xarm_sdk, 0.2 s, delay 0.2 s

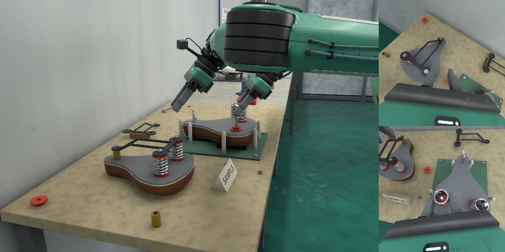R 529 41 140, 60 23 -77, 35 -94 0, 35. L 657 228 191, 55 31 -77, 48 -88 0, 32. Base. Camera 283 1029 414, 37 -88 -31, -93 -38 -3
right.set_servo_cartesian([528.6, 41.0, 140.1, -180.0, -39.9, 20.7])
right.set_gripper_position(269)
left.set_servo_cartesian([656.7, 227.7, 190.8, -179.9, -39.3, 28.7])
left.set_gripper_position(244)
base.move(0.0, 0.0, 0.0)

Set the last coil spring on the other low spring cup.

right.set_servo_cartesian([528.0, 41.1, 106.1, -180.0, -40.0, 20.7])
right.set_gripper_position(1)
left.set_servo_cartesian([656.7, 227.8, 190.8, -179.9, -39.3, 28.7])
base.move(0.1, -0.2, 0.0)
